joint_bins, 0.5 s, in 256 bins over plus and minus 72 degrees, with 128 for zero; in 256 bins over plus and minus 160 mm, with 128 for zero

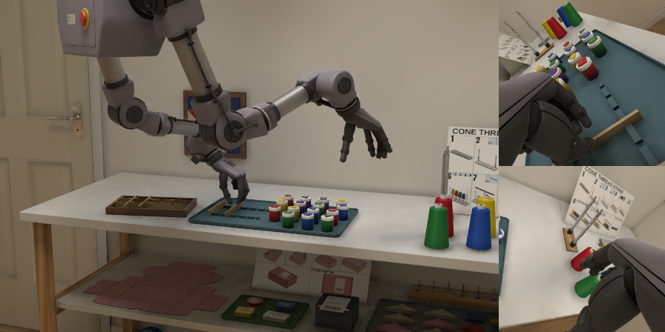R joints 18 -1 95 -1 -76 0, 576 -267 262, 0 0 -100, 100 0 0, 96, tips 15 -12 123, 26 105 124, 5 106 125, -16 106 122, -40 102 103. L joints 15 8 65 48 -61 -72, 501 230 47, 5 -7 -100, -58 81 -9, 12, tips 15 -33 125, 22 -61 125, 5 -61 125, -11 -40 66, -27 -38 60. Torso joints 738. Base. Camera -706 -1612 610, 56 81 -20, 82 -57 0

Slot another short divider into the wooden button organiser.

128 128 128 128 128 128 255 128 128 128 128 128 128 128 128 128 128 128 128 128 128 128 131 128 119 130 132 122 34 128 128 128 128 128 128 128 128 128 128 128 128 128 128 128 128 128 128 128
